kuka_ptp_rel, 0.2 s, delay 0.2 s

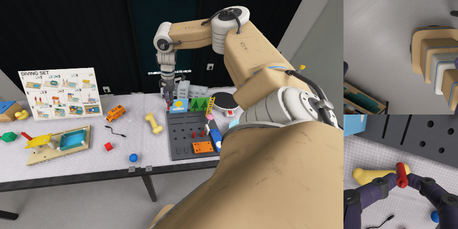R joints 114 50 -124 80 -76 17 -34, 421 -454 944, 0 0 -100, -88 47 0, 6, tips 0 -10 145, 0 12 146. L joints 145 31 -135 86 -84 44 -141, 402 354 1137, 0 0 -100, 0 -100 0, 126, tips 0 75 146, 0 -74 147. Torso joints 508. Base. Head -50 45. Camera 71 -65 1380, 45 -54 -71, -77 -64 0

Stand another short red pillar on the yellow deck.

R: PTP_REL {A1 0.10, A2 0.17, A3 0.03, A4 0.27, A5 -0.04, A6 -0.10, A7 0.09}
R: GRIP(0.0)
L: PTP_REL {A1 0.14, A2 0.14, A3 0.09, A4 0.27, A5 -0.04, A6 -0.06, A7 0.14}
SET_base({forward 23.7, left 13.8, turn_left 3.60})
